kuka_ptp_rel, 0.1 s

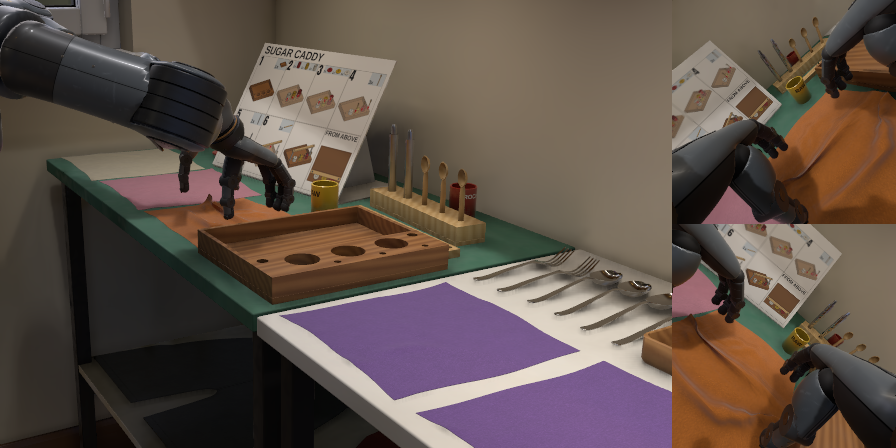R joints 54 63 -76 127 29 -66 79, 528 -91 851, 2 1 -100, 99 16 2, 75, tips 17 0 124, 28 93 125, 6 92 125, -17 91 121. L joints 65 64 -85 127 32 -65 86, 524 79 852, 0 0 -100, -99 15 0, 75, tips 16 0 124, 28 -92 125, 6 -92 125, -17 -91 121. Torso joints 599. Base. Camera -118 -1432 1264, 50 82 -29, 86 -51 2

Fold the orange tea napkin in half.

R: PTP_REL {A1 0.20, A2 -0.21, A3 0.05, A4 -0.13, A5 0.50, A6 -0.44, A7 -0.01}
R: GRIP(85.5)
R: SET_thumb({thumb_x -0.2, thumb_y -2.1, thumb_z 0.0})
R: SET_index({index_x -0.3, index_y 1.9, index_z 0.0})
R: SET_middle({middle_x 0.0, middle_y 1.8, middle_z 0.0})
R: SET_ring({ring_x -0.1, ring_y 2.0, ring_z 0.0})
L: GRIP(84.5)
L: SET_thumb({thumb_x -0.1, thumb_y 2.1, thumb_z 0.0})
L: SET_index({index_x 0.7, index_y -1.6, index_z 0.0})
L: SET_middle({middle_x 0.0, middle_y -1.6, middle_z 0.0})
L: SET_ring({ring_x -0.1, ring_y -2.0, ring_z 0.0})
